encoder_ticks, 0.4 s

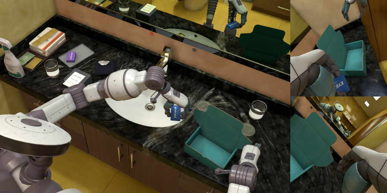R joints 84 66 -47 102 59 -48 6, 846 -405 1028, 40 -9 -91, 84 42 33, 67, tips 21 14 153, 30 101 155, 6 102 154. L joints 90 25 -46 98 58 -85 9, 792 -4 1006, 0 1 -100, -71 71 1, 44, tips 22 -26 153, 30 -89 154, 6 -90 154. Torso joints 410. Base. Camera 50 -611 2242, 43 49 -76, 76 -65 2
3009,2794,1516,3207,2716,1504,2119,67,21,14,153,30,101,155,6,102,154,3075,2331,1525,3160,2705,1079,2146,44,22,-26,153,30,-89,154,6,-90,154,410,0,0,2048

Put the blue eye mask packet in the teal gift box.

3028,2744,1546,3048,2952,1435,2129,66,21,14,153,30,101,155,6,102,155,3092,2202,1462,3002,2704,1165,2026,29,23,-34,151,30,-83,153,6,-86,153,409,0,0,2048
